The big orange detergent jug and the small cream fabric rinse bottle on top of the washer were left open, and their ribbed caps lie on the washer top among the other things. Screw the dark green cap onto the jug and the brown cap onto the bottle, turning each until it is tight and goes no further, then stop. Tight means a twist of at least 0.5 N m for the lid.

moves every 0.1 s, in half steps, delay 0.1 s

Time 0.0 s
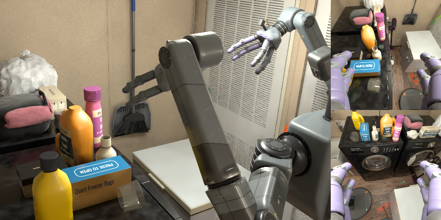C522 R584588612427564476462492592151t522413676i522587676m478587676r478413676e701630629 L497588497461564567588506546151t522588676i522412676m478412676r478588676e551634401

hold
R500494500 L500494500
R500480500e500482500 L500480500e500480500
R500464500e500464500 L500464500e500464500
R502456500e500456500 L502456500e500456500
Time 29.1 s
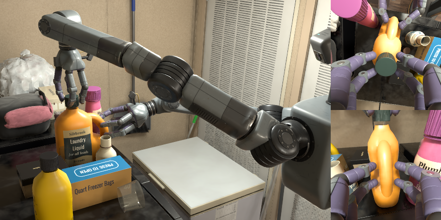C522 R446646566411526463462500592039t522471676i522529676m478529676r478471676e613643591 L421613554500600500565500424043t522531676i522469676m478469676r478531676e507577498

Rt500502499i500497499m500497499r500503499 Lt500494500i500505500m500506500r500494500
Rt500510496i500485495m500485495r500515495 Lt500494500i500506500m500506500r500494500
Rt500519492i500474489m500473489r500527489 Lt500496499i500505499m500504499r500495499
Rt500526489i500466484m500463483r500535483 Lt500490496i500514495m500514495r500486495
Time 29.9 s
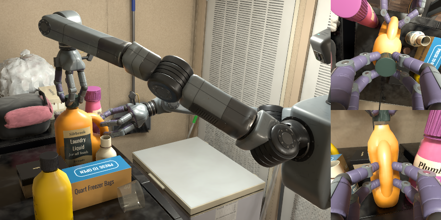C522 R447646566411526463462500592023t522478674i522521674m478523675r478479674e613643591 L421614554500600500561500421023t523521675i522479675m478479675r478522675e507576498

L500502502500586500500i500509497m500509497r500490497
L499502502500596500500t499494498
L498502500500598500500r500491497
L498502499500596500500
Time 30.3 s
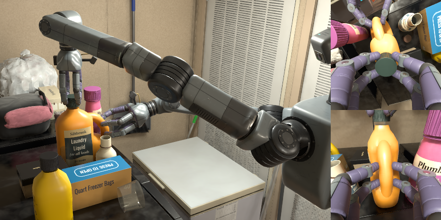C522 R447646567411525463461500592023t522478674i522521674m478523675r478479674e613643591 L421614554500600500495500400023t523521675i522479675m478479675r478521675e507577498

L498502499500596500500
L498502500500596502500
L496502501500596502500
L496502501500598500500
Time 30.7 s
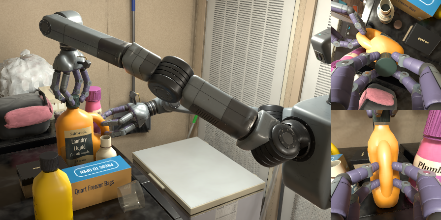C522 R447646566411526463461500592023t522478674i522521674m478523675r478479674e613643591 L421614554500600500429500430023t523521675i522479675m478479675r478521675e507577497

L496502501500598500500
L496502501500596500500
L498502500500596500500
L498500500500598502500
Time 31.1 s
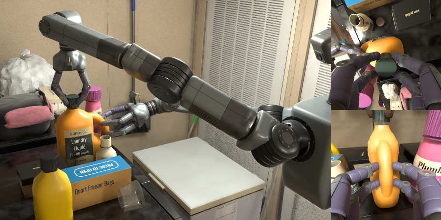C522 R447646566411526463461500592023t522478674i522521674m478523675r478479674e613643591 L421614554501600500400501497023t522521675i522479675m478479675r478521675e506578498

L498500500500598502500t500493498i500510497r500490497
L498500499500596500500t500485494i500521492m500521492r500479492e496510499
L498500500500596500500t499476489i500534484m500533484r500466484
L496500501500596500500m500533484
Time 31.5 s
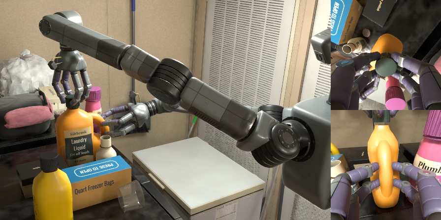C522 R447646566411526463461500592023t522478674i522521674m478523675r478479674e613643591 L421614554500600500425500566021t523519675i522479675m478480675r478520675e506579497

L498500500500596500500
L500498500500596500500t499478490
L500498500500598500500
L498498500500598500500
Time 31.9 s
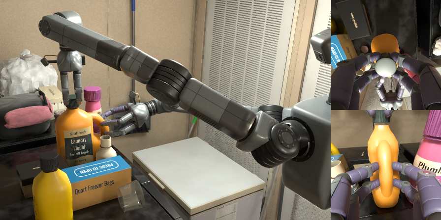C522 R447646566411526463461500592023t522478674i522521674m478523675r478479674e613643591 L421614554500600500489500599020t523519675i522480674m478481674r478519675e506579498

L498498500500596500500
L498498500502596500500
L500498500502598500500
L500498498500598502500
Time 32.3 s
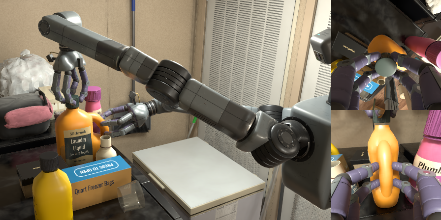C522 R447646566411526463461500592023t522478674i522521674m478523675r478478674e613643591 L421614554501600500559500580020t523519675i522480674m478481674r478519675e505579498

L500498500500598502500
L502496500500588500500
L504496501500554500500i501534483m501529485r501468484
Ri500470487m500468485 Li500534484m500528485
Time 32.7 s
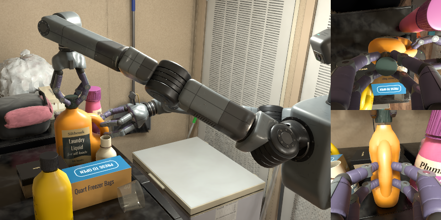C522 R447646566411526463462500592023t522477675i522519673m478521674r478476675e613643591 L420614554500600500593500536019t527517674i522479675m478485674r478518674e505579497

hold
R499498506i500472488m500469486r500537482 L506496499
L506496499t496481490i500533484r500470485
Lt496489495i500522491m500515492r500482492
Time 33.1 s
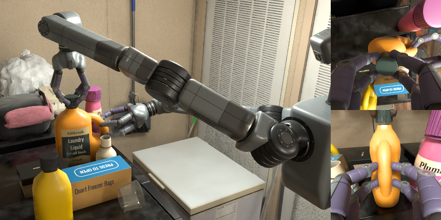C522 R446646566411526463462500592023t522477675i522519673m478521674r478476676e613643591 L420614554499600501594500535019t528517674i522479675m478485674r478518674e505579497

Lt495506500i500501498m500495499r500502499
L507496496498506499500t494517502i500488501m500481502r500515502
Lt494518502i500486501m500479502r500517501
R502498501 L506498499t496516502i500486502m500481503r500517502
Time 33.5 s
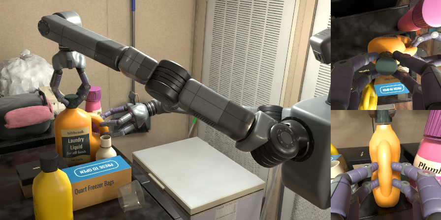C522 R446646567410525464462500593023t522477675i522520673m478521674r478477676e613643591 L420614554500600500594500534042t523531676i522470675m478471675r478529675e505579497

Lt499506501i500491501m500493501r500507501
Lt501500500i500498500m500499500r500501500
L504494499500500502500t501497500i500502500
L503484497504498507500m500502500
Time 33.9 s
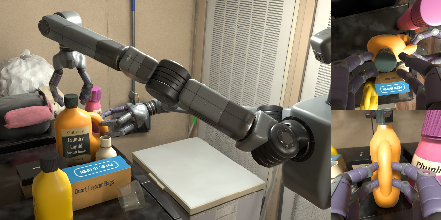C522 R446646567410525464463500593023t522477675i522520673m478521674r478477676e613643591 L421614554499600500595501533053t522536676i522463676m478464676r478536676e506579497

Rt500517493i500479492m500477491r500527488 L505470495507496513500t500495500i500505500m500505500r500495500e504478450
Rt500505498i500494498m500493498r500508497 L507460486511488520500t500494500i500505500m500505500e506476422
Rt500499500i500501500m500501500r500499500 L512454481514480525500t500494500i500505500m500505500r500495500e512472403
Rt500498500i500502500m500502500r500498500 L515452478515478527500t500496500i500505500m500505500r500495500e517478401
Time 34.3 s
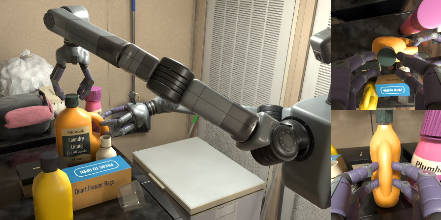C522 R446646568410526464462500593025t522476675i522521674m478523675r478476676e613643591 L421606552485599507590511542042t522529676i522468676m478469676r478531676e507573481

Rt500497500i500502500m500502500r500497500 L519468469515470521500t500498499i500503499m500503499r500497499
Rt500496500i500504500m500503500r500496500 L523494459518460514500t500492497i500510497m500510497r500490497
Rt500491500i500511501m500511500r500490500 L524506455519454510500t500498500i500502500m500502500r500499500
Rt500491501i500514502m500513501 L526510453518452508500t500496499i500506499m500506499r500494499
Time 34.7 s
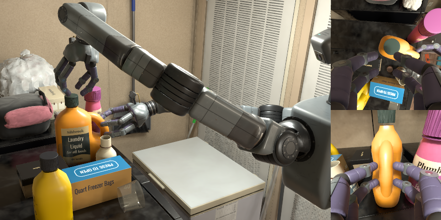C522 R447646566411526463462500592037t522471675i522527674m478528675r478470676e613643591 L426602544468594513572515567028t522523674i522476674m478476674r478524674e510575459

Ri500510502m500509501r500494500 L527520457519450504500t500504502i500497502m500497502r500503502
R502500501i500504501m500503501 L528532461520448497500m500497501
L528538462519446495500i500497501e496558450
R505498505i500499500m500499500 L523544468517446494500e493562461
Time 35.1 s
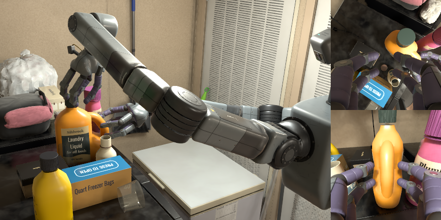C522 R447646566411526463462500592052t522465676i522536676m478536676r478465676e613643591 L431609535462592514540503592034t522527676i522473676m478474676r478526676e511586444

R510496506 L518550473516448490500
R514498505 L515552476516450488500e497544478
R523496509 L515558478515448484500e509510479
R546486520 L517574475513438476500e511496485
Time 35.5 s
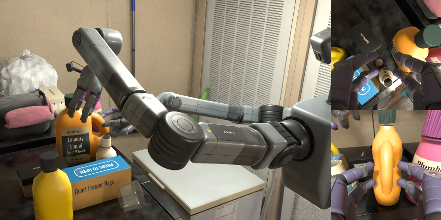C522 R449645568411526463462500592052t522465676i522536676m478536676r478465676e616644594 L434621530465593511501488599034t522527676i522473676m478473676r478527676e510596438

R564480528 L515582476509436469500
R560482527e549510548 L508566490503454470500
R546484522 L500550498498472476500
R539488517500498500500 L492546500496478476500e486492528
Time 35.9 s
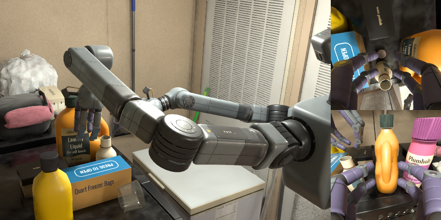C522 R462641573411526463462500593051t522465676i522536676m478536676r478465676e627647604 L437636526483598505463489592034t522527676i522473676m478473676r478527676e508598440

R539490515t500497500i500503500m500502500r500497500 L491544498496480476500e491474531
R553494506500492500500t500488500i500511500m500511500r500489500 L494536499497484480500e493472530
R568504494500486500500t500488500i500512500m500512500r500488500 L499528502496486484500e491482531
R554524469500478500500 L503514503498492490500e494490520
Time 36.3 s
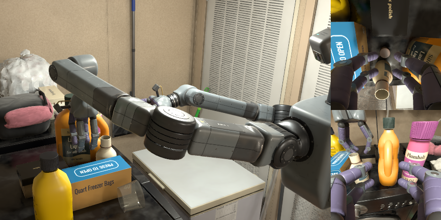C522 R473641574413526459457500590069t522455676i522544676m478544676r478456676e636650611 L435645526499600500450499586034t522527676i522473676m478473676r478527676e506593447

R527544442500472500500 Le498496507
R510550430500470500500
R502548432500472500500 L495504495
R500538449500478498500
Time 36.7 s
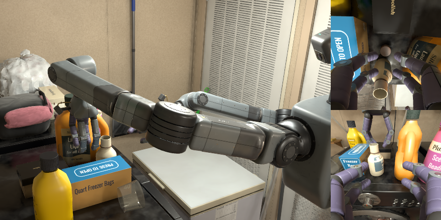C522 R478651560423526442440499580076t522452676i522548676m478548676r478453676e635656607 L436645526500600500449500586034t522527676i522473676m478473676r478527676e506592448

R503524468500486498500
R505510488500494500500
hold
hold
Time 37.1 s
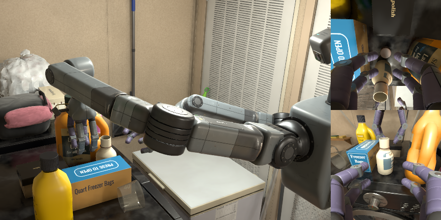C522 R478654555427526437435500576076t522452676i522548676m478548676r478452676e633657604 L435646526500600500449500586034t522527676i522473676m478473676r478527676e506592448

hold
hold
hold
hold
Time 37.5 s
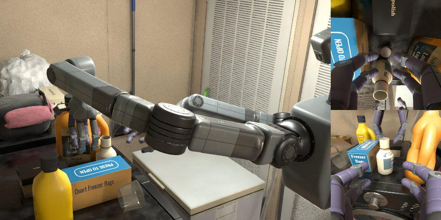C522 R478654555427526437435500576076t522452676i522548676m478548676r478452676e633657604 L435646526500600500449500586034t522527676i522473676m478473676r478527676e506592448

R500500500 L500500498
R500500500 L500500498
R500500498 L500500498
hold
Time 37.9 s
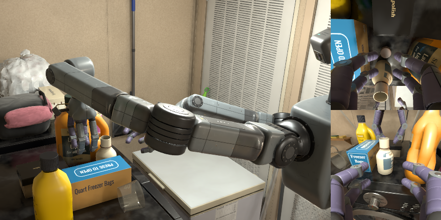C522 R478654555427526437435500576076t522452676i522548676m478548676r478452676e632657604 L435646526500600500449500586034t522527676i522473676m478473676r478527676e506592448

hold
hold
L500510502
L503524503
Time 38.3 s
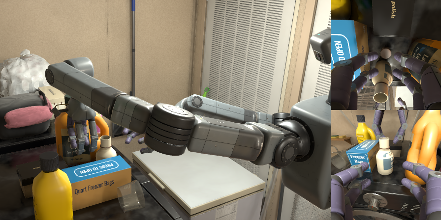C522 R477655555427526437435500576076t522452676i522548676m478548676r478452676e632657604 L435647526500600500449500586034t522527676i522473676m478473676r478527676e506593448

L502546501
L502562500
L500570500
L500566500
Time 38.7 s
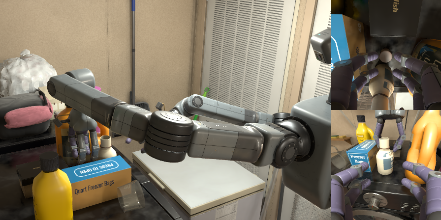C522 R477655555427526437435500576076t522452676i522548676m478548676r478452676e632657604 L435659526500600500449500586034t522527676i522473676m478473676r478527676e505598446

L500556500
L502542501
L502530501
L502522500
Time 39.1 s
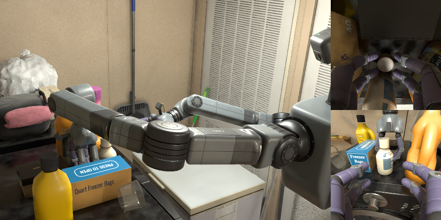C522 R477655555427526437435500576076t522452676i522548676m478548676r478452676e632657604 L435670526500600500449500586034t522527676i522473676m478473676r478527676e504603445

L502512500
hold
L500500500
Lt500495500i500504500m500504500r500496500
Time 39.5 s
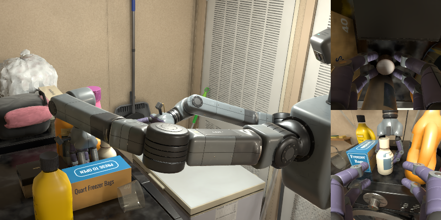C522 R477655555427526437435500576076t522452676i522548676m478548676r478452676e632657604 L435671526500600500449500586034t522527676i522473676m478473676r478527676e504604445

Lt500494500i500505500m500505500r500495500
Lt500494500i500505500r500495500
Lt500496500i500505500m500505500r500495500
Lt500497499i500503499m500503499r500496499
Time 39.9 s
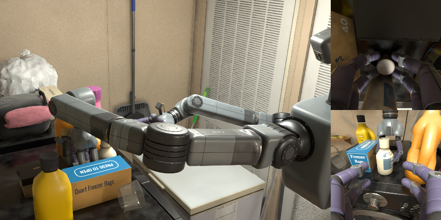C522 R477655555427526437435500576076t522452676i522548676m478548676r478452676e632657604 L435671526500600500449500586022t522520676i522479676m478478676r478521676e504604445

Lt500491497i500512496m500512496r500488496
Lt500497499i500503499m500502499r500497499
Lt500496499i500506499m500506499r500494499
Lt499494498i500509497m500509497r500491497
